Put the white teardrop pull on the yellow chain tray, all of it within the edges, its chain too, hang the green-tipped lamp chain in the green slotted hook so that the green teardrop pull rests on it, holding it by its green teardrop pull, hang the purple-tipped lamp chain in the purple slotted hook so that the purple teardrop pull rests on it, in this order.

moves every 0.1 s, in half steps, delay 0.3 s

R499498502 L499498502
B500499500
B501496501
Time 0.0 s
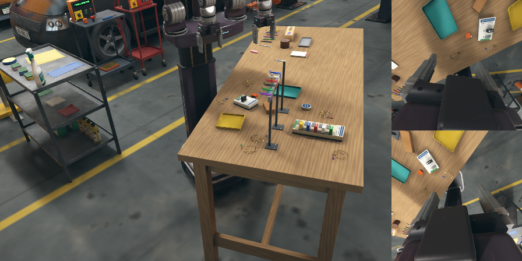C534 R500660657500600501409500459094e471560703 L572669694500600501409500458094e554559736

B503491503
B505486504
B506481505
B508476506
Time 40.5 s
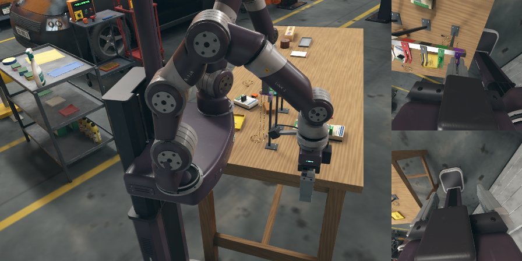C534 R552660413499600500469500405094e499560423 L552673563500600500464500407007e523558537

hold
hold
hold
L498500499500500500517
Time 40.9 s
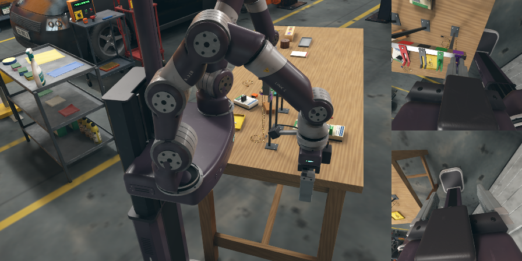C534 R552660413499600500469500405094e499560423 L553675563500600500464500407007e524559537

hold
L498498499
hold
hold
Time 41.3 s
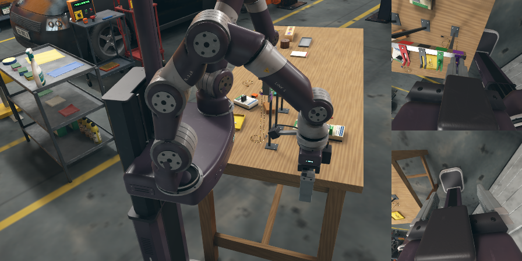C534 R552660413499600500469500405094e499560423 L553675563500600500464500407016e524559537

L498492499
L498484499
L496468498
L496452498
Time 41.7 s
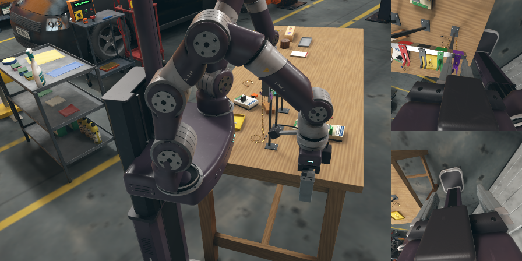C534 R552660413499600500469500405094e499560423 L553675563500600500464500407024e524559537

L497434497
L499420497500500500540
L496418498500500500540
L496424498500500500540
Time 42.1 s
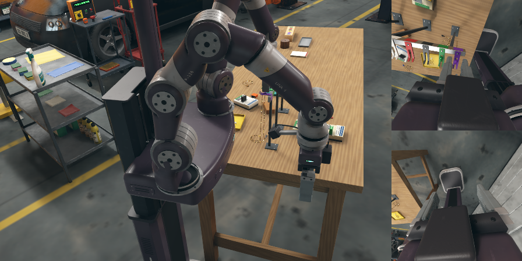C534 R553660413499600500469500405094e499560423 L553668563500600500465500407024e520556534

L498442499497500501530
L498464499
L500484500
L500494500
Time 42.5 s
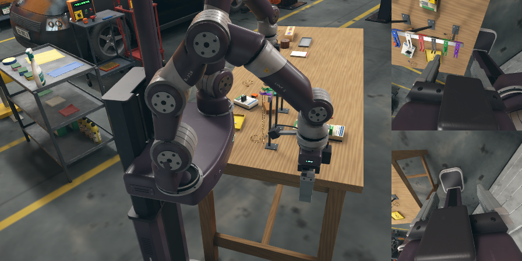C534 R552660413499600500469500405094e499560423 L553652563501600501465501406076e511553526

hold
hold
hold
hold
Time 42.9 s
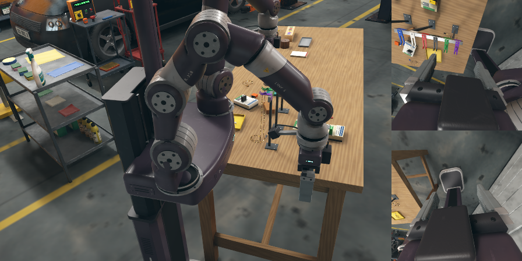C534 R552660413499600500469500405094e499560423 L553647563500600500465500406094e509552524

hold
L498498499
hold
hold
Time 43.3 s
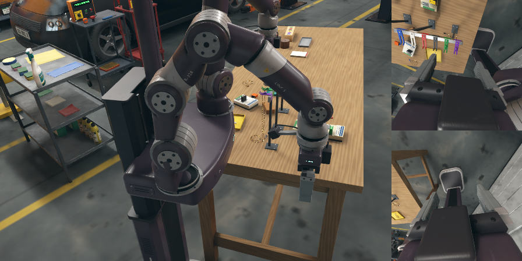C534 R552660413499600500469500405094e499560423 L553647563500600500465500406094e509552524

hold
hold
hold
hold
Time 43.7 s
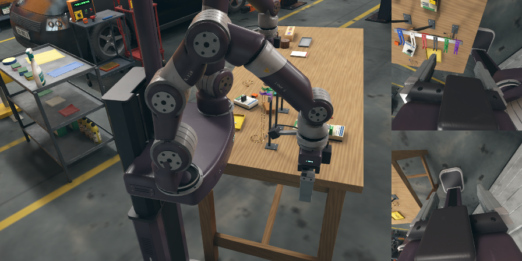C534 R552660413499600500469500405094e499560423 L553647563500600500465500406094e509552524

hold
hold
hold
hold
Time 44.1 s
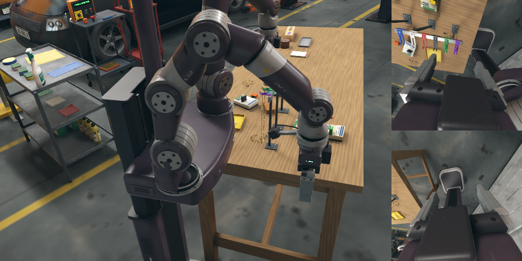C534 R552660413499600500469500405094e499560423 L553647563500600500465500406094e509552524

done
